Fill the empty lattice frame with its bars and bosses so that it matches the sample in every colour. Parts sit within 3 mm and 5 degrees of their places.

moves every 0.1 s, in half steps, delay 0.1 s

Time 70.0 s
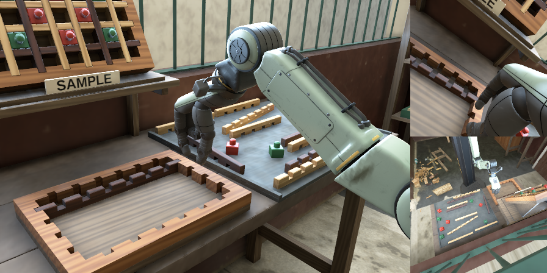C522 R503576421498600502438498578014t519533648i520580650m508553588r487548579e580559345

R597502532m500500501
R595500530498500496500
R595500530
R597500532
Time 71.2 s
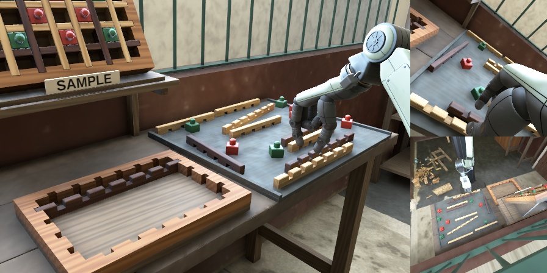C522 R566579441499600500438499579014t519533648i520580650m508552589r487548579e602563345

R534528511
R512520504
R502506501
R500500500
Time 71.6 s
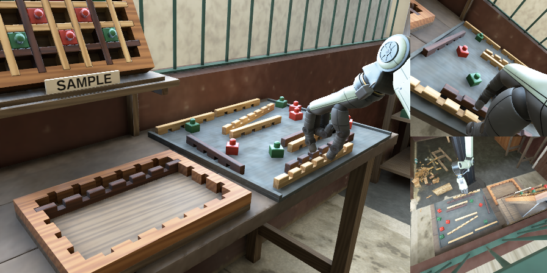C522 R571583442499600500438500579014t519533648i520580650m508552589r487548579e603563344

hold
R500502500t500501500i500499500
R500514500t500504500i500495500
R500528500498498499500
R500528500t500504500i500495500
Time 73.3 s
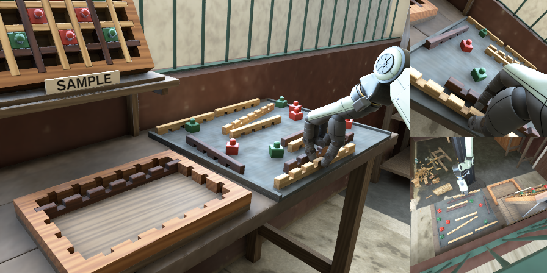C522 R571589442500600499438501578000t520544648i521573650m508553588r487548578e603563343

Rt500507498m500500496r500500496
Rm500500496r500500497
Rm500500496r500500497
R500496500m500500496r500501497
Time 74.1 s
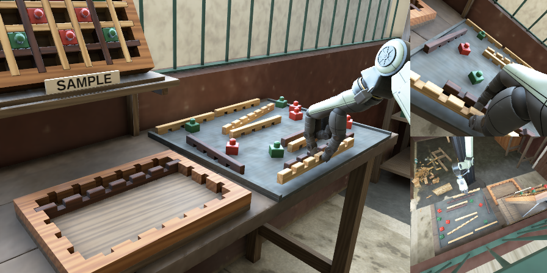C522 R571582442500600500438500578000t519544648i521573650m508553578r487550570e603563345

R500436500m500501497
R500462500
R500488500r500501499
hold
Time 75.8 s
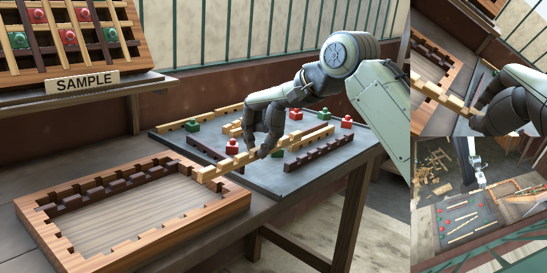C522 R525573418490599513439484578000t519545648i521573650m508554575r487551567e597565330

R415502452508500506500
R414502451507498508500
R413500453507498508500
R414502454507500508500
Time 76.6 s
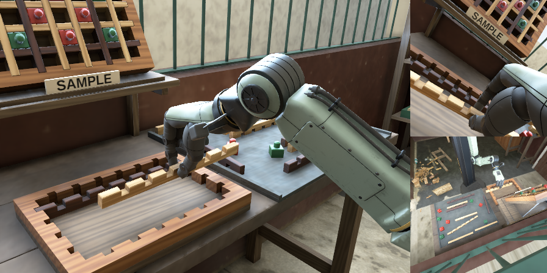C522 R486575397481595524442470575000t519545648i521573650m508554575r487551567e587564327

R446520468504498505500
R469524481
R486514492502500501500
Rt502507498
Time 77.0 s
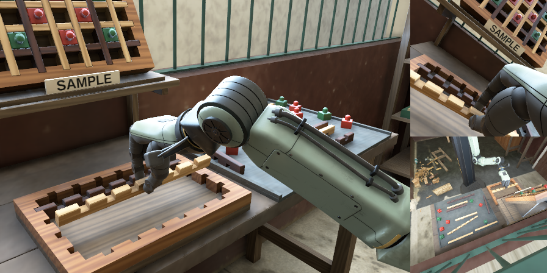C522 R476579391479594526442467574000t519544648i521573650m508554575r487551567e584564326

hold
R502500501
hold
hold
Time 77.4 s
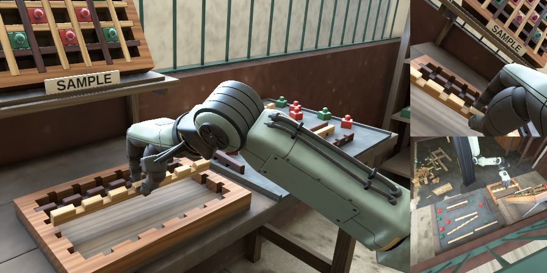C522 R476579391479594526442466574000t520545648i521573650m508554575r487551567e584564326

R506510495500496503500
R510518490500494503500
R505514491
R498504493
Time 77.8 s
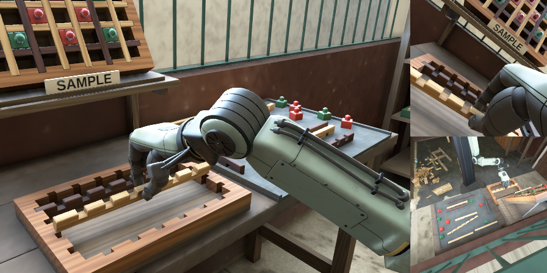C522 R477582390477594526441465573000t520545648i521573650m508554575r487551567e587564325

R499506494
R502508497496500499500
R502506501486500492500
R499504504477500480500
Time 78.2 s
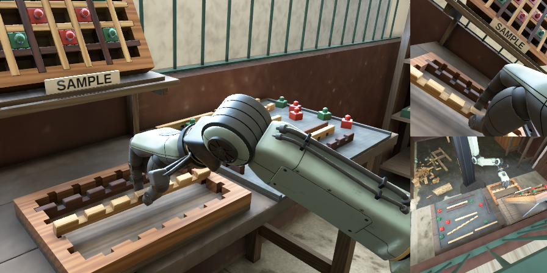C522 R477583389478595523440468573000t520545648i521574650m508554575r487551567e586564326

R493504510472500474500
R490504513474500475500
R494500508484500485500
hold
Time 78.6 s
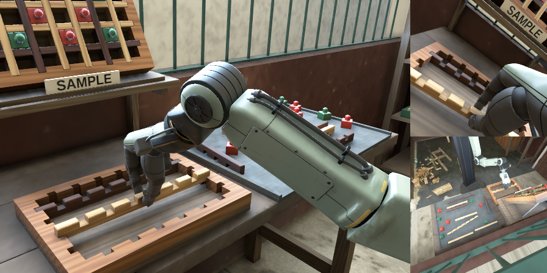C522 R476584390495600505437492577000t520545648i521574650m508554575r487551567e574560333

hold
hold
R500508500t501507498i501491498m500500501
R500518500t501512496i502486496r500500501
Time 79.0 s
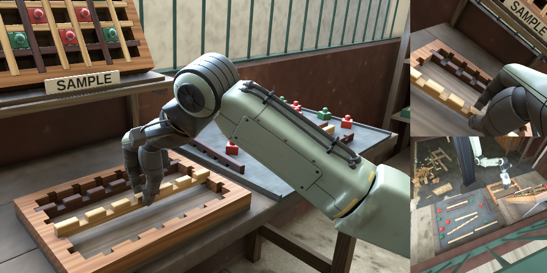C522 R476584390495600504437494577000t520545648i521574650m508554575r487551567e574560333

R501520498t501514495i502484495
R501516498t502515495
Rr500500499
hold
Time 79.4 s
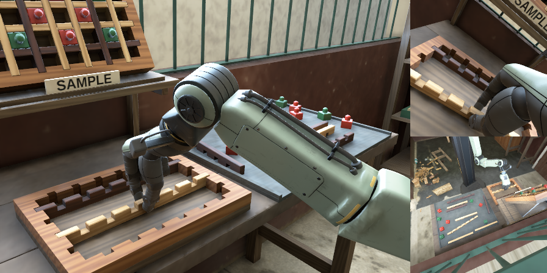C522 R476588390495600505437494577000t520546648i521573650m508554576r487551568e575561332

R500502500
hold
Rt501511496i502488496
Rt501504499i501496499
R502500501t500499500i500501500
hold
R500500500t500499500i500501500
R500498500t500499500
R500492500t500497500i499503500
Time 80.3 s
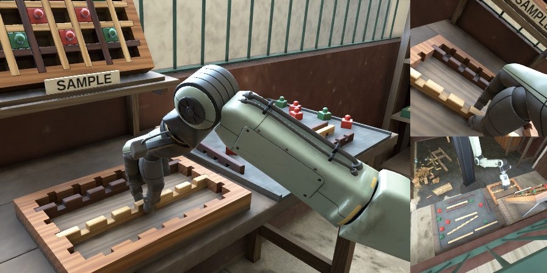C522 R476588390495600504437494577002t520544648i521575650m508554576r487551567e575561332

R503470502t500491500i499507500m500499503r500499504
R511450509t500490500m500500505r500497507
R536452525i500503500m500499508r500498509
R561466545i500499500m500500504r500499507
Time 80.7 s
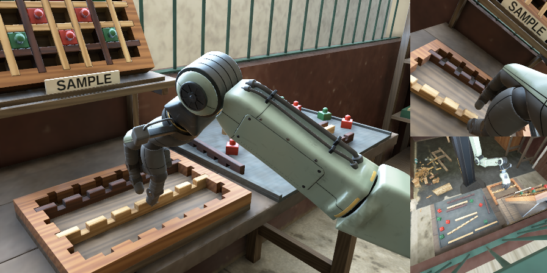C522 R478580392495600505437493577013t520535648i520582650m508553580r487549572e575560334

R577480554498500499500m500500503r500500505
R582492558i500498500m500500503r500500503
R582498558498500499500
R582500558m500500503r500500501
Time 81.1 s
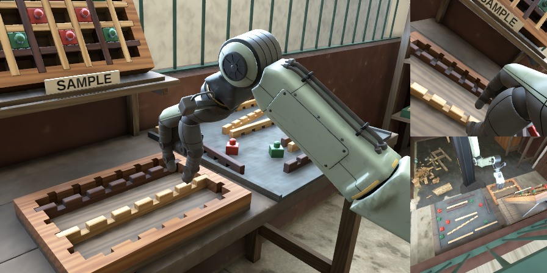C522 R496576404495600504437494577014t520533648i521580650m508553585r487549579e583562336

R582500558500500497500m500500503
R582502558
R582500558498500499500m500500502
R580500557498500499500
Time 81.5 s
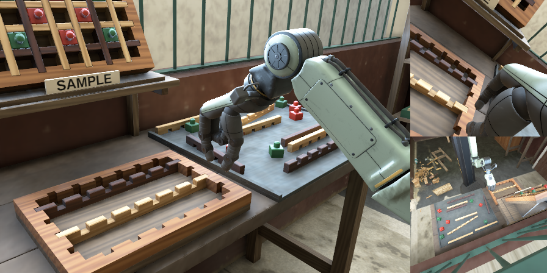C522 R514577417496600503436495577014t520533648i521580650m508553588r487549579e589563339

R580500557500500497500
R582500558
R582500558500500497500
R582500558
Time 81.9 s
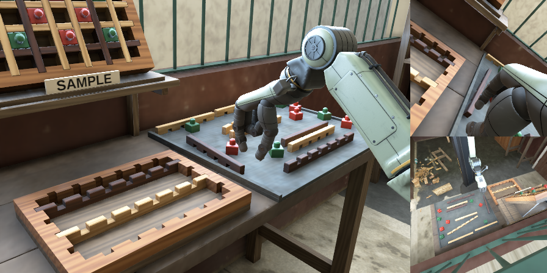C522 R533577430497600502436496577014t520533648i521580650m508553589r487549579e593562343

R582500558
R582500558500500497500
R582498558
R580500557498502499500
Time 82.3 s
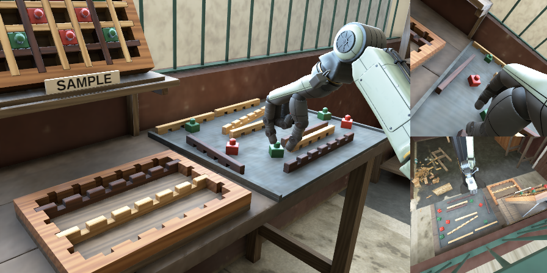C522 R551576443498600501436498577014t520533648i521580650m508553589r487549579e597561350

R582502558498502499500
R582504558500500497500
R577508554500500497500
R569516551
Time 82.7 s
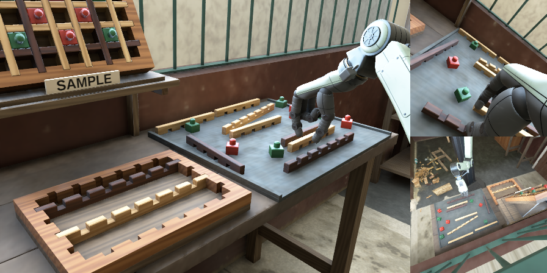C522 R569577455498600500436499577014t520533648i521580650m508553589r487549579e602557360

R549526535
R527528518
R511518506501500498500
hold
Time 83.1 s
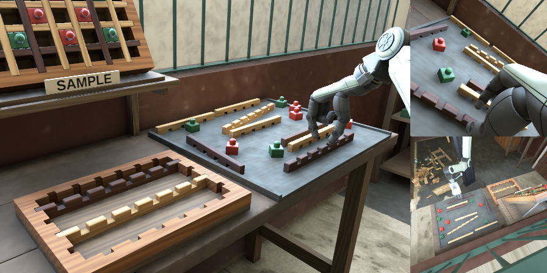C522 R579583462499600499436500577014t520533648i521580650m508553589r487549579e605556362

R500500500
hold
R500502500i500497500
R500516500t499503501i500494500
R498528499500502497500
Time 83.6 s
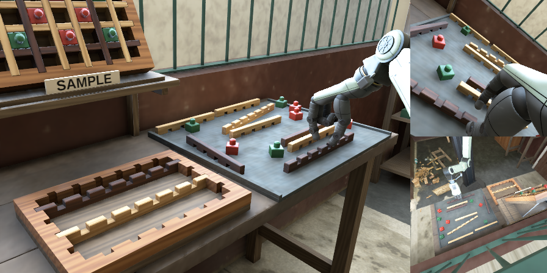C522 R579583462499600500436500577013t520533648i521579650m508553589r487549579e605557362

R498526499t500504500i501494500
R500520500t500506500i501494500
R500510500t501506500i501494500
Rt500505500i500494500
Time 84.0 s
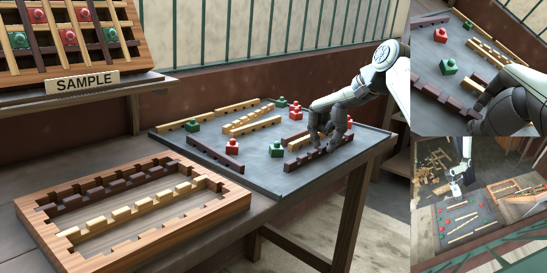C522 R579589462500600499437501577004t519539649i521571651m508553589r487549579e604557360

Rt500501499i500498499
Rt500505498i501494498m500500499r500500499
Rt501509497i502491496m500500496r500500496
hold
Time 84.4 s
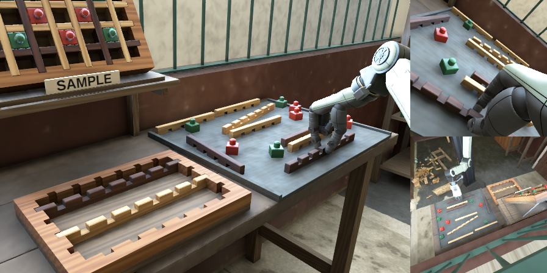C522 R579589462500600500437501577002t519540649i522569650m508553589r487549579e604557360

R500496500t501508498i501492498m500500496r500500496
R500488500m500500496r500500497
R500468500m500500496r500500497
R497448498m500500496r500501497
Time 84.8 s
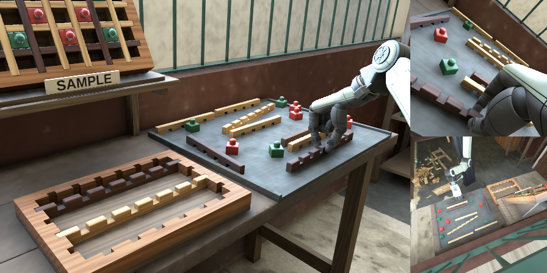C522 R579587462500600500437501577001t519540649i522569651m508553583r487549574e604557361

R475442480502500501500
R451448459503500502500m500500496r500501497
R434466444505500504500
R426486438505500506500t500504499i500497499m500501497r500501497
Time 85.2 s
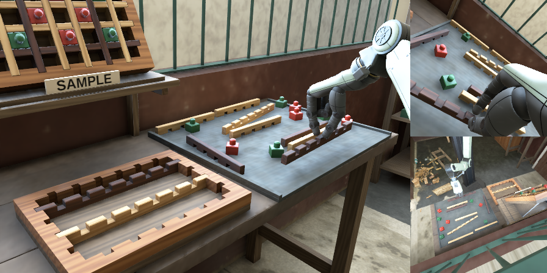C522 R571575456499600502437498577000t520546647i523563649m508553579r487550570e602558357

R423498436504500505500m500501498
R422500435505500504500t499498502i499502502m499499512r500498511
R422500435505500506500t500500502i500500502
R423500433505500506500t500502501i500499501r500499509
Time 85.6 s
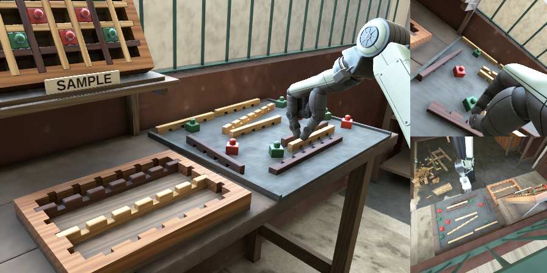C522 R554574442496600507437492577000t520545648i522564650m508552583r487548574e598563344

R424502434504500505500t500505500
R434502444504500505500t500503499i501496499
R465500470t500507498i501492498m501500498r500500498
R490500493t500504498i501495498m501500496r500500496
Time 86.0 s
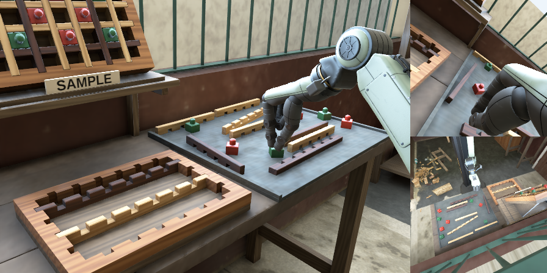C522 R539574429492599510438487577000t520547649i523563651m507552589r487548579e597564336

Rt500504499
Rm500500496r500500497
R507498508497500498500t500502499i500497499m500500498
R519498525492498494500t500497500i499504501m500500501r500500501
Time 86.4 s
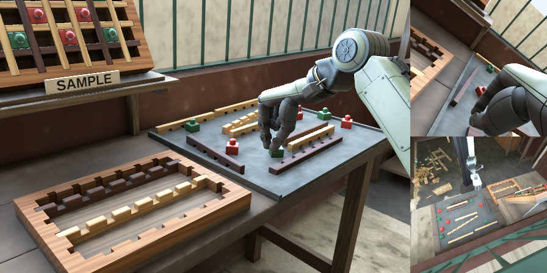C522 R539574429492599509438488577000t519548649i523563650m508552584r487549575e597564337

R533498546487496490500t500491500i499511501m500500505r500500504
R548500562482494484500t500490500i498513500m500500506r500500505
R555502573479494481500i499509499
R555502576479494481500
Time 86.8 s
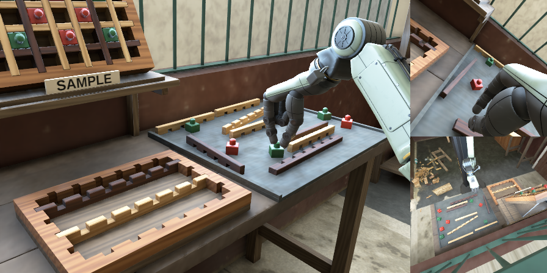C522 R547574440502600498435502576004t519539648i521573651m508552589r487548579e594559354

R553510572481494483500i500501500
R550522566482494484500
R538532549487496485500
R522536527495498491500
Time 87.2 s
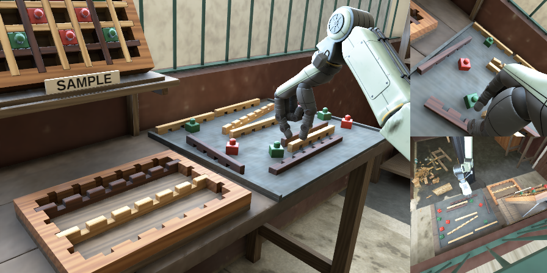C522 R560578455514598483433522571007t519537648i521575650m508552590r487548580e593550371

R507528510500498497500
R502512501
hold
hold
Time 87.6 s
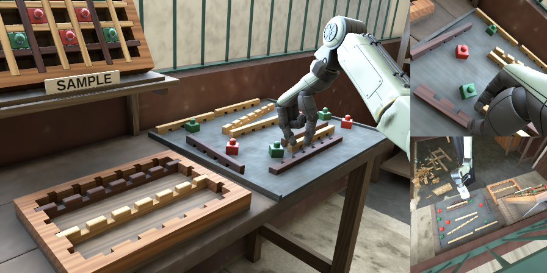C522 R562583457517597482432525569008t519537648i521575650m508552590r487548580e594550372

hold
R499516502500502500500
R499530502
R499530502
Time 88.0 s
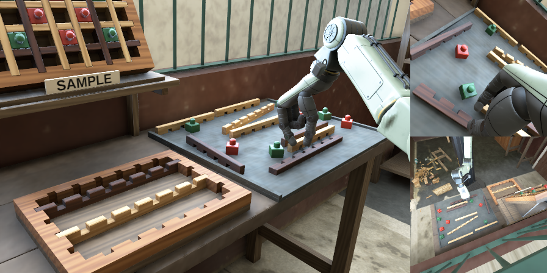C522 R562585457517597482433525570008t519537648i521575650m508552590r487548580e594551371

R500522500
R500512500
R501506498
R504504495502500501500
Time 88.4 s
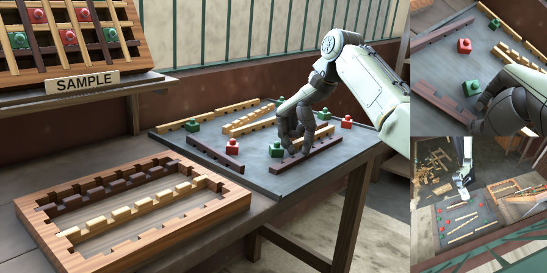C522 R561589457517597482433525570008t519537648i521575650m508552590r487548580e594551370

R506502492503500502500
R509502492505500504500
R510502490506500505500
R510502490506500505500t500499501
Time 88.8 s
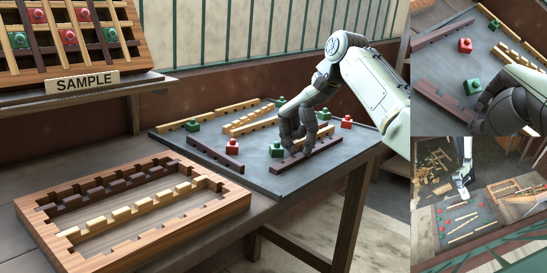C522 R563589456515598484433522571007t519537648i521575650m508552590r487548580e596554366

R510504490507500508500
R510502490508500509500
R510498487511500511500t501501500
R510496487511500511500
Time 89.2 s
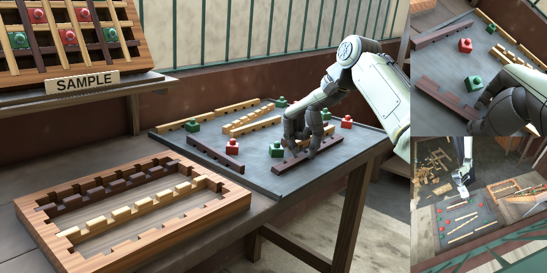C522 R565590454509599491432513572009t519536649i521576650m508552590r487548580e599557360

R510496490508500509500i500498500
R509494492506500505500i500498499
R509496492505500504500i500499500
hold
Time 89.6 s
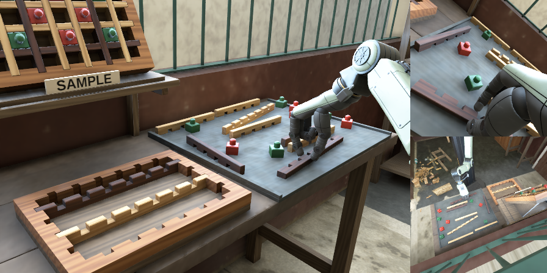C522 R566588452503600497431504572007t520537649i521574650m508552590r487548580e601559355

R501498498i500501500
R498492499
R500486500
R508484509502500501500
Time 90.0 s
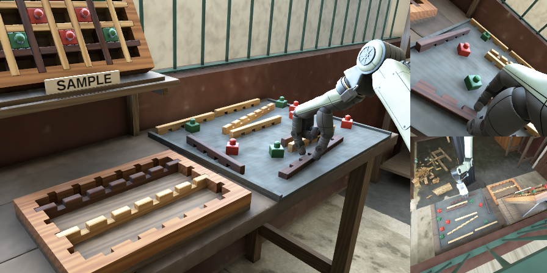C522 R567587452503600498431503572008t520537649i521575650m508552590r487548580e601559355

R518486516
R521488519500500503500
R523488520
R519488517502500501500
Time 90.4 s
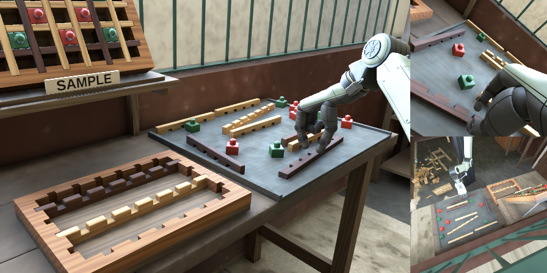C522 R571584455501600499431502572008t520537649i521575650m508552590r487548580e602558358

R516490515503500502500
R510494510
hold
R500500500
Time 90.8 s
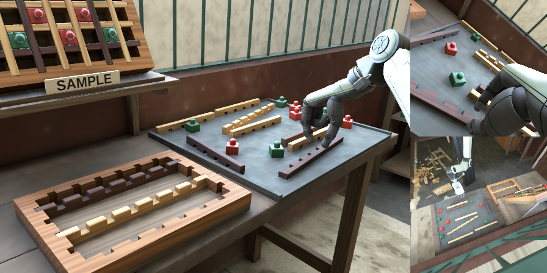C522 R573583458500600500431500572008t520537649i521575650m508552590r487548580e603557360

hold
R498500499498500499500
R491504498495498494500
R484508495490496490500
